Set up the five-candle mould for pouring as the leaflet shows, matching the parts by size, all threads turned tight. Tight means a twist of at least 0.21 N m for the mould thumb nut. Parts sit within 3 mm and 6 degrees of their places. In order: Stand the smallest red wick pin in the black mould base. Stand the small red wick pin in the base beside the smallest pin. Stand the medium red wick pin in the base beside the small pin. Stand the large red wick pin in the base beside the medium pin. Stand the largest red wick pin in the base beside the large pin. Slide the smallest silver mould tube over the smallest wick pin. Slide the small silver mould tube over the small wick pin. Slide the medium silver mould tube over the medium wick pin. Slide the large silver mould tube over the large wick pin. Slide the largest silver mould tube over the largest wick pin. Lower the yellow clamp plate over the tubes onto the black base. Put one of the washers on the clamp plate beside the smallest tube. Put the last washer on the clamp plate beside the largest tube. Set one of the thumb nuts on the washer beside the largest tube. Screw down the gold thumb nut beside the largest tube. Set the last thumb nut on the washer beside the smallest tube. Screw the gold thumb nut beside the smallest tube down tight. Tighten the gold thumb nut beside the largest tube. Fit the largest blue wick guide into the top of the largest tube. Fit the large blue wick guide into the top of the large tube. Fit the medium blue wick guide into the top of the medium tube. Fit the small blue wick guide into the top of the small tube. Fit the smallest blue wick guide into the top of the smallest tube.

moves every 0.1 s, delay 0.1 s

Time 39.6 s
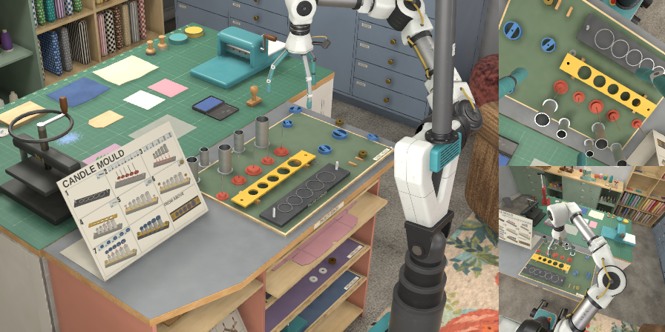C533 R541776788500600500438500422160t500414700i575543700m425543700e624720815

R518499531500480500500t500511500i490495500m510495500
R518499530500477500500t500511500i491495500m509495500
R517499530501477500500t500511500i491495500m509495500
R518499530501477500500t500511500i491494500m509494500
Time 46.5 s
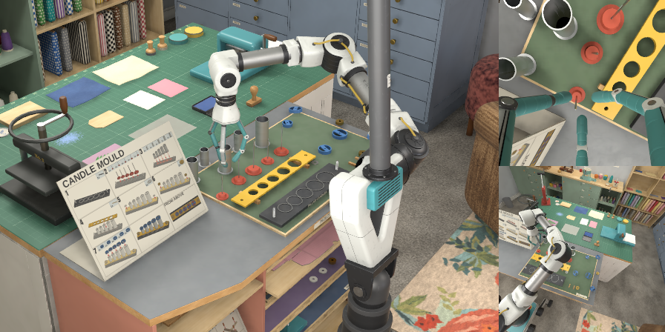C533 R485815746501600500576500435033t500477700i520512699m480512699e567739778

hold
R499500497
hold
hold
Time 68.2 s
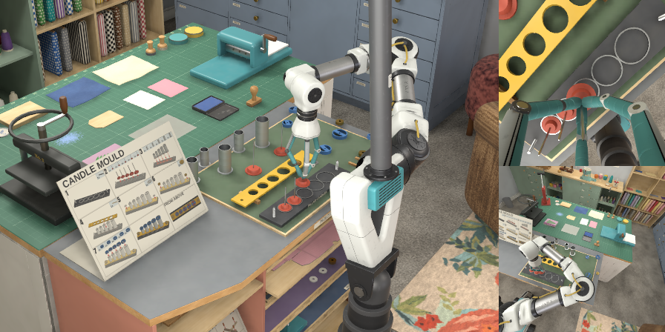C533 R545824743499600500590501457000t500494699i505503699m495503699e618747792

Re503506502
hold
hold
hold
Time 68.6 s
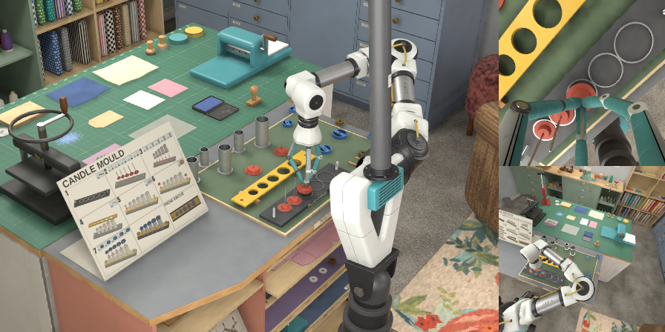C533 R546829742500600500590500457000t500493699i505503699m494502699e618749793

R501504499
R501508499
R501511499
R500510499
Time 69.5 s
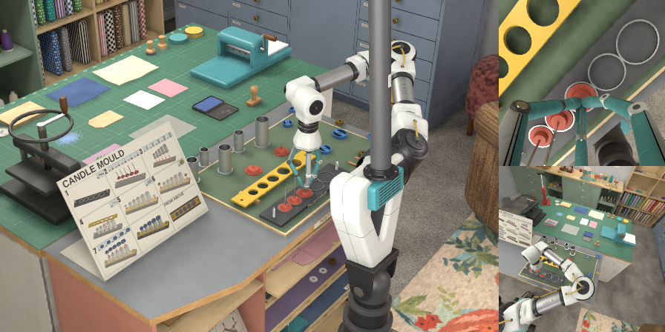C533 R546833742500600500590500457001t500493699i506503700m493503700e618751793

Rt500501500i499500500m500500501
Rt500499500i501501500m499500500
R500497499t500498500i501501500m499501500
R500485499500499500500t500498500i502501500m498501499
R500470499t500497500i502501500m498501500e509489496
R500454499500497500500t500492500i508505500m493505500
R499445502500496500500t500487500i512507500m489507500
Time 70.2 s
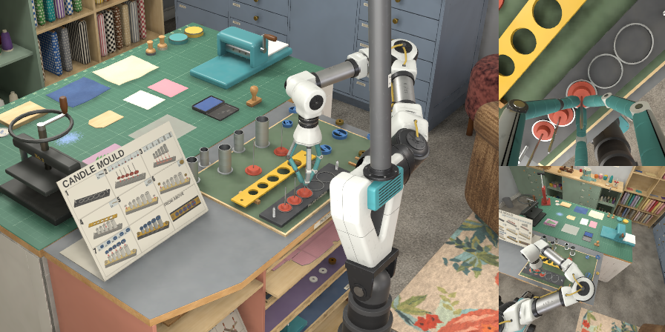C533 R546827742500600499591500458008t500489699i508505700m491504699e618749793

R497443511500495500500t500486500i514508500m487508500
R494447523500495500500i509505500
R490462538500494500500
R487478549500494500500e510504499
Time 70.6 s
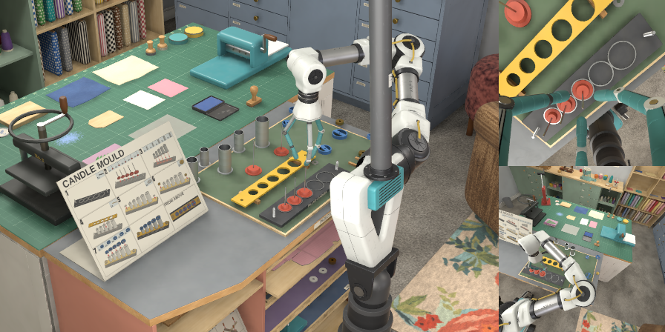C533 R545808748500600499593500463040t500474699i523513700m477513699e622744791

R485493556501494500500
R485501559501495500500
R485505559501495500500
R485506559501495500500
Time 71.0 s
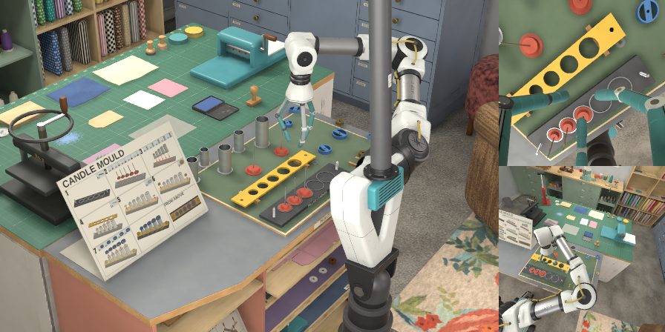C533 R540806767500600499595500470041t500473699i523513700m477513700e624746791

R485507559501495500500
R485507558501494500500e494504502
R485506559502494500500e491503502
R485506557502495500500
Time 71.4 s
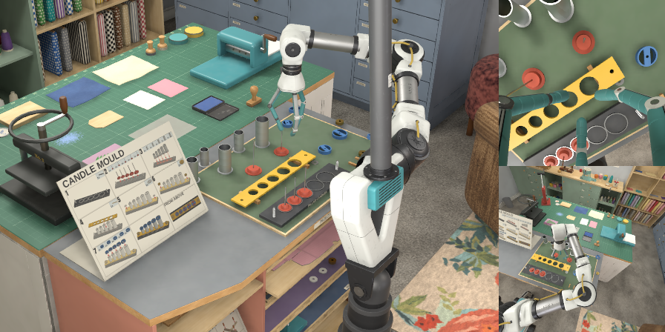C533 R535809789501600498597499476041t500473699i523513700m477513700e623749792

R487505550501496501500
R489504540501496501500
R494502524
R497500510
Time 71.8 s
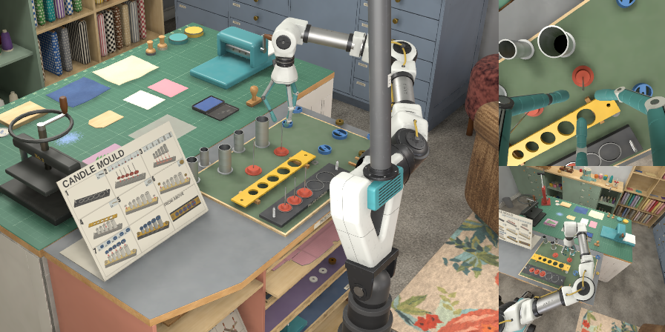C533 R530811806500600499598500482041t500473699i523513700m477513700e618750793

hold
hold
hold
R500511498t500505500i495497500m505497500
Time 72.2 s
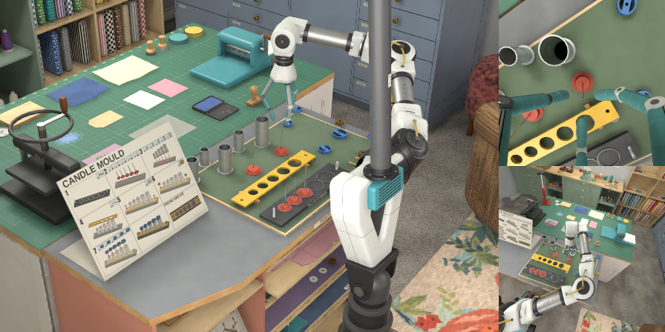C533 R530811808500600500598500482041t500473699i523513700m477513700e617751793

R500524498t500510500i490494500m510495500
R501539499t500511500i489494500m510494500
R500546499t500502500i496498499m504498499e504517504
R501545499t500505499i493496498m507496498e503515503
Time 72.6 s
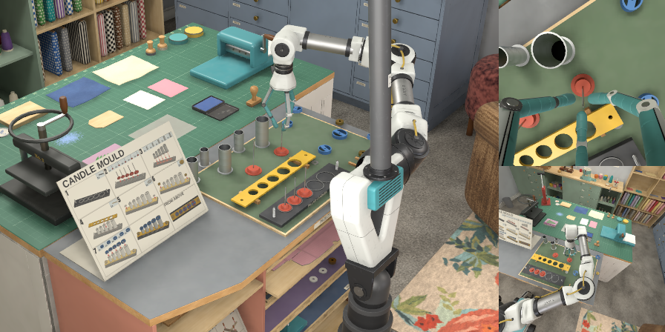C533 R530820808500600500598500482018t500484699i513508700m487508699e618753794

R500540498t500499500i499500500m500501500
R500531498t500504499i495497499m504498499
R500523498t500500501i502501501m499501501
R500512499t500501500i498499500m502499500
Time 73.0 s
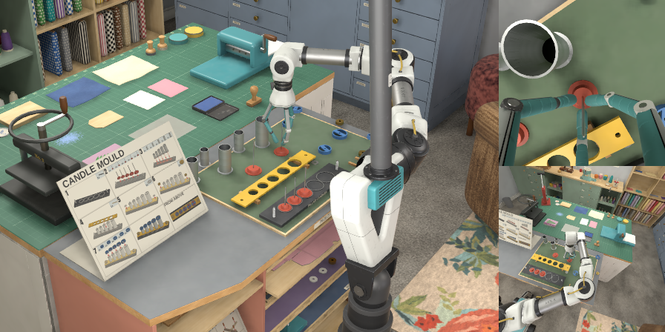C533 R530834808500600500598500482012t500486698i509505698m490506698e618758795

Rt500503499i495497498m505497498
Rt500501501i502501501m499500501
Rt500500501i504502501
hold
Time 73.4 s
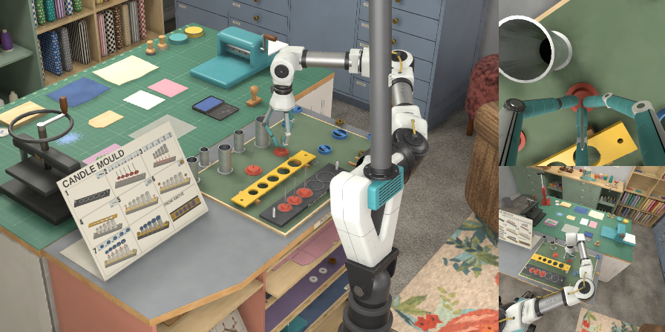C533 R530836808500600500598500482010t500487699i509505699m491505699e618759795

Rt500503500i498499500m502499500
Rt500505500i496498500m505497500
Rt500505500i496498500
Rt500505500i496498500m504497500
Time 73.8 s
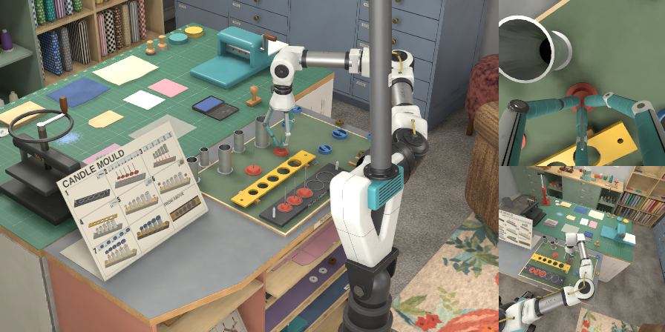C533 R530836808500600500598500482005t500491700i508505699m493504700e618759795

Rt500505500i496498500m505497500
Rt500501500i496497500m501500500
Rt500504498i496497498m505497497
R501499498t500506497i493496496m508495496
Rt500505498i495497497m506497497
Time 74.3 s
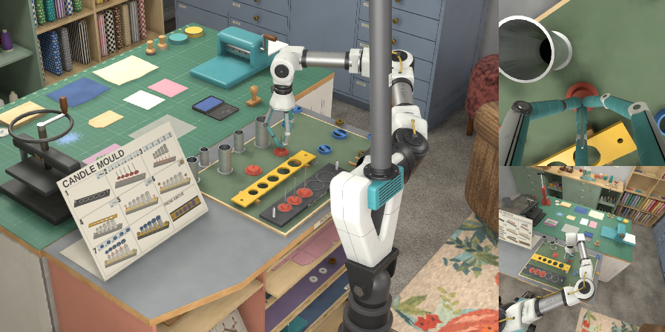C533 R530836808500600500598500482000t500494699i506504700m495503700e618759795

Rt500503499
hold
R500496499
R500492497
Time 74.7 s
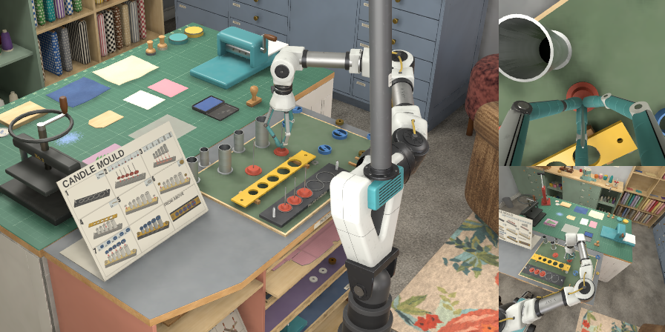C533 R530836808500600500598500482000t500494699i506504699m495503699e618759795

R503481491
R507471482
R515470466
R523478451t500504498
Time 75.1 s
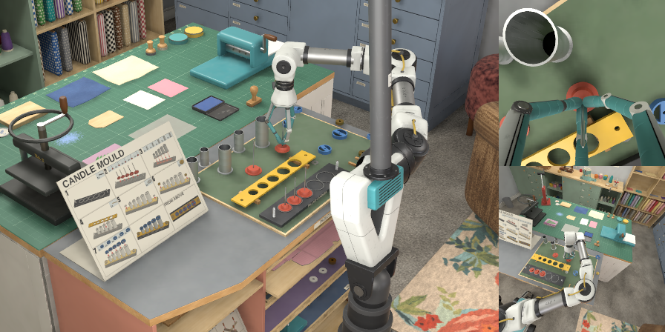C533 R531830804500600500598500482000t500494699i507504699m495503699e620758795

R528489440500500499500i494496497e527499496
R529496436i493496497m506497498e525501496
R529500435t500505499m507497498e522501496
R529502435e520504497
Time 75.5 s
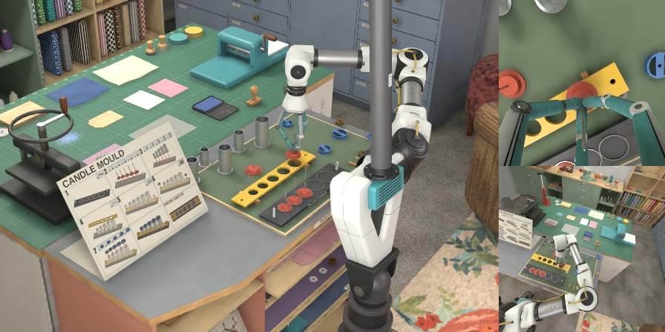C533 R540826784500600501598501482000t500494699i506504699m495503699e628756793

R530502435e517504497
R529502436e513501497
R525503443
R520504454
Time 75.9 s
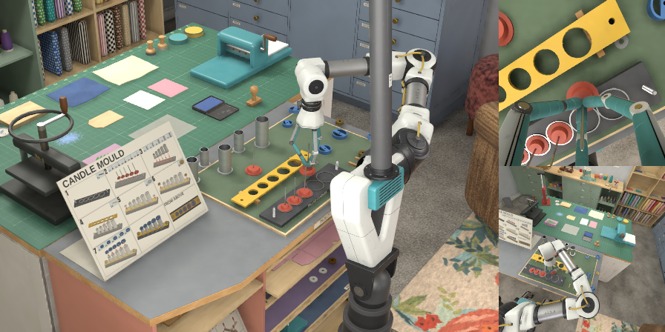C533 R551828762500600501598500482000t500495699i506504699m495503700e633757792

R513503471
hold
hold
hold
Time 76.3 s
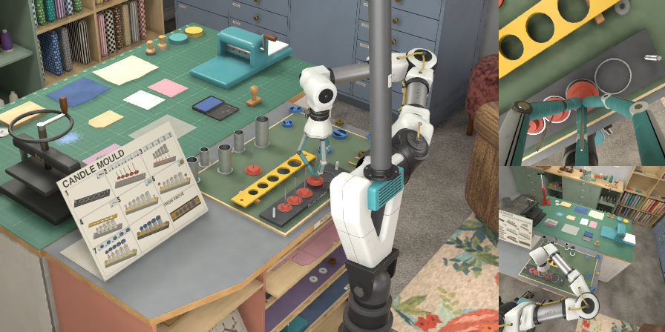C533 R555829753500600500598500482000t500495699i506504699m495503700e634756792

hold
R500504498
R499508498
R499511498
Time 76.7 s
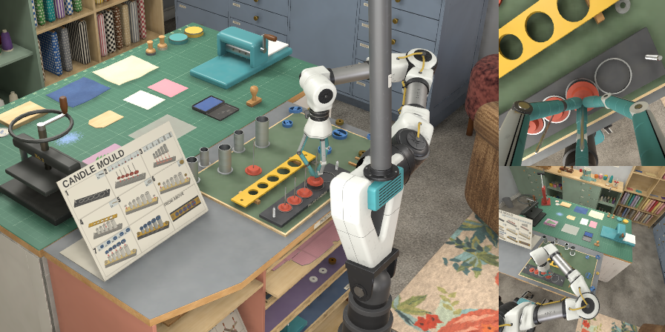C533 R555830753500600500598500482000t500495699i506504699m495503700e634757792

R499510498
R500507498
hold
hold
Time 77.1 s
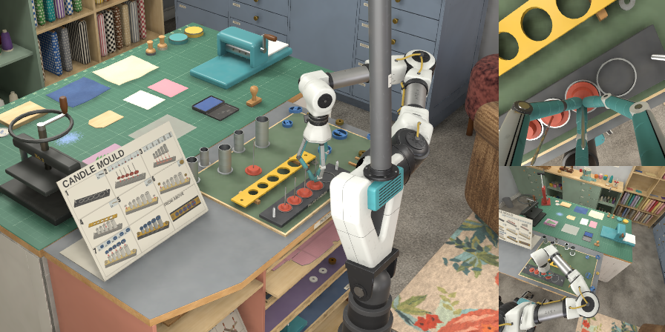C533 R555833753500600500598500482000t500495699i506504699m495503700e633758792

hold
Rt500502499i497498499m503498499
Rt500501500i500500501m500500501
Rt500499500i501500500m499501500
R500497499t500498500i501501500m499501500
R500484499t500497500i502501499m498501499
R499467499t500497500i502501500m498501500
R495450500t500492500i507504500m492504500e502483496
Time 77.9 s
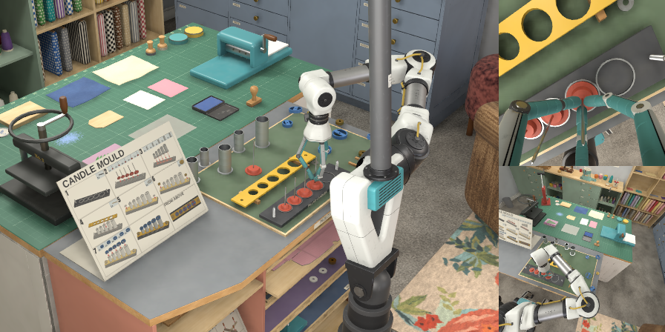C533 R555831753500600500598500482005t500491700i509505699m493504700e633758792

R490442503t500487500i512507500m488507500e497478496
R476445511t500485500i514508500m486508500e486477498
R463456518i508505500e473478499
R450473525
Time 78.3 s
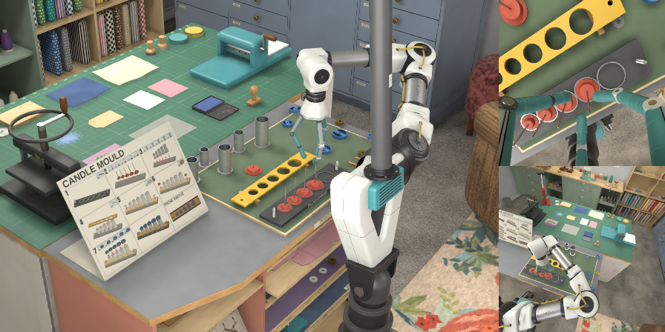C533 R550812755500600500598500482037t500475700i522513699m479512700e631750791

R444487528
R441496529
R441500530e455495500
R440501530e454495498
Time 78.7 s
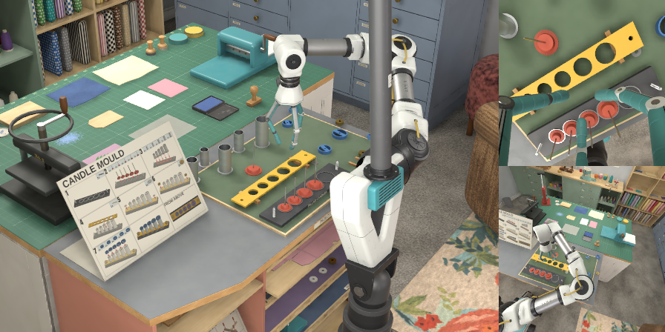C533 R531808766501600499598499482041t500473700i523514699m477513700e616745792

R442501529e457497497
R448501526e460499496
R458501521
R474500513
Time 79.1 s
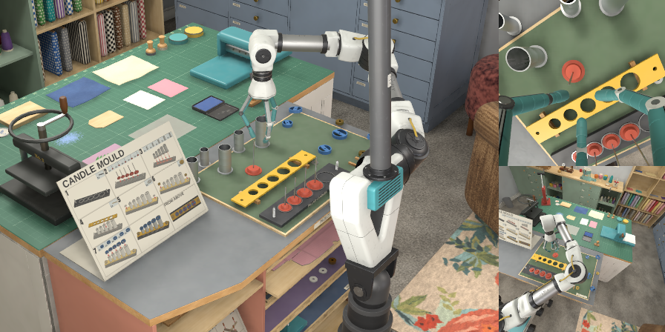C533 R511808776501600499598499482041t500473700i523514699m477513700e599743791

hold
hold
hold
R500513498t500503500i498498500m503498499
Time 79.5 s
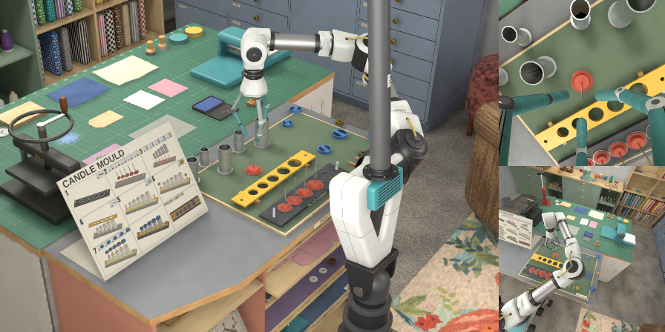C533 R506808779501600500598499482041t500473700i523514699m477513700e594743790

R500527498t500509500i493496500m508495499
R501543498t500512500i490494500m511494500
R500549499t500501500i499499500m501500500
R500549499t500505498i494496498m506497498
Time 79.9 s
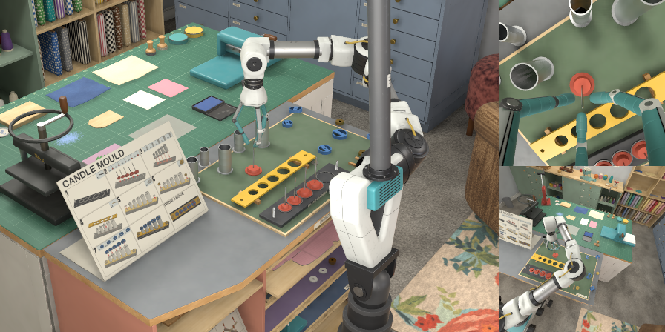C533 R506819779501600500598499482021t500484700i515509699m485508699e594747791

R500545499t500503500i498499500m502499500e500518505
R500535498i497498501m503498501
R501525498t500499501i500500501m499500501
R500514498t500505499i493496498m507496498
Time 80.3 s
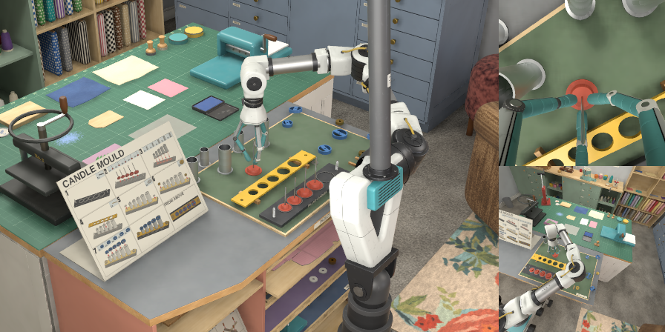C533 R506834779501600500598499482017t500486700i513508700m487507700e594753793

Rt500501500i498499500m501500500
hold
hold
Rt500503500i498499500m502499500
Rt500505500i496498500m504497500
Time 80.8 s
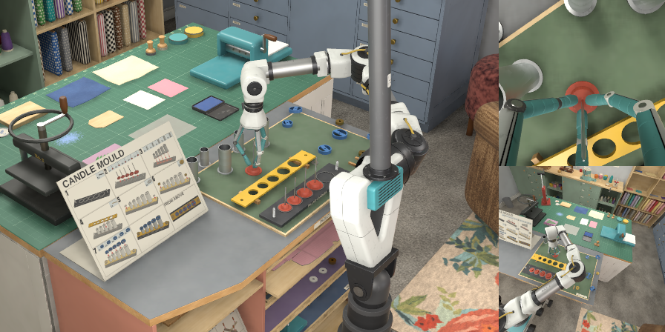C533 R506837779500600500598500482013t500487699i511506699m489507699e593755793

Rt500505500i496498500
Rt500505500i496498500m504498500
Rt500505500i496498500m504498500
Rt500504500i496497500m504498500
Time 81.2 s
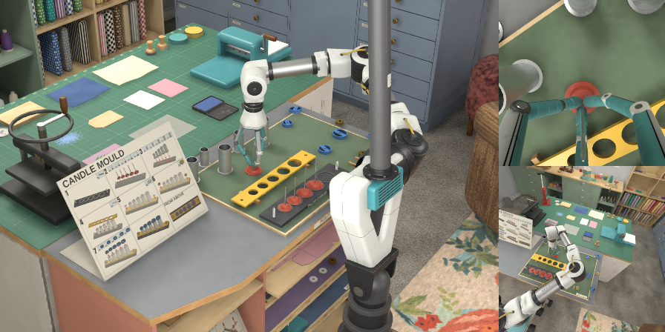C533 R506837779500600500598500482003t500493700i507504700m493504699e593755793

Rt500503499i496497498m504497498
Rt500505497i492496496m507496496
hold
R501498498i493497497
R501496498
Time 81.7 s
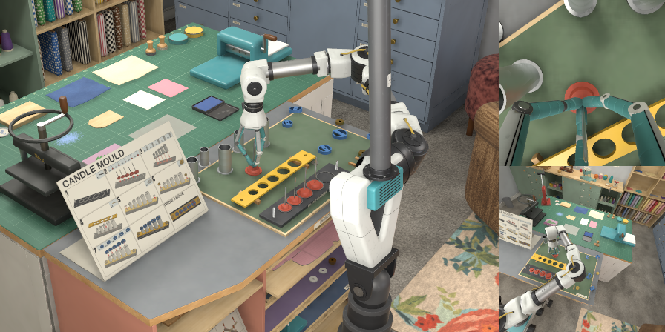C533 R506837779500600500598500482000t500495699i505503699m494503699e593755793

R502492498
R508483497
R519475494
R535471490
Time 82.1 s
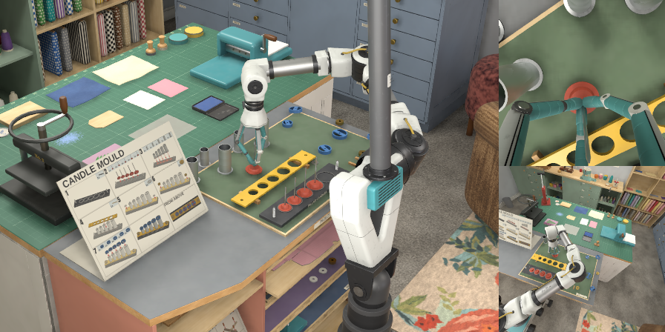C533 R507834779500600500598500482000t500495699i506503699m494503699e594754793

R549473487
R558477485
R561480485e558500500
R562482484
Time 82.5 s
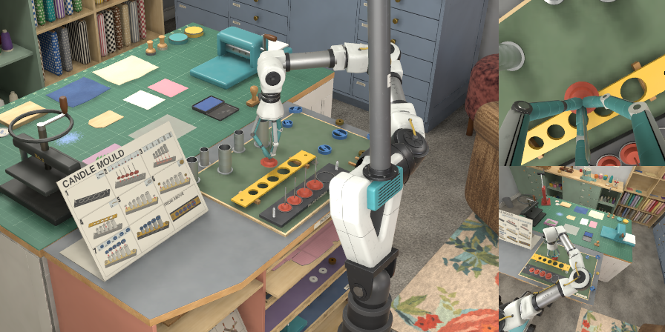C533 R522825775499600500598501482000t500495699i506503699m494503699e609752794

R562483484
R562484484
R561487484t500504499m508497497
R559499484
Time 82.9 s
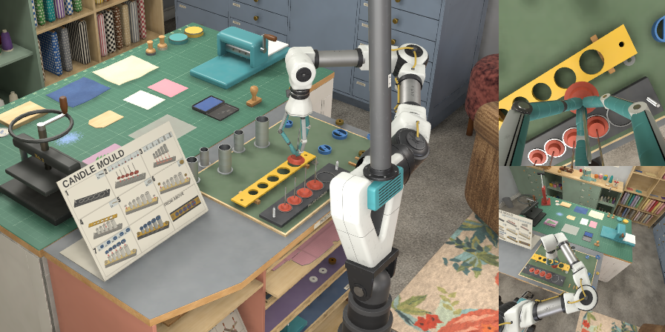C533 R543820770499600500598501482000t500495699i506503699m494503699e629753792

R554513485
R539526489
R522531494
R508523496
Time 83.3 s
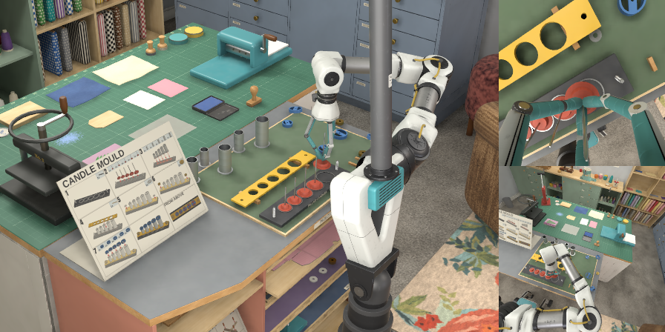C533 R562823765499600500598501482000t500495699i506503699m494504699e647762789

R502512498
hold
hold
hold
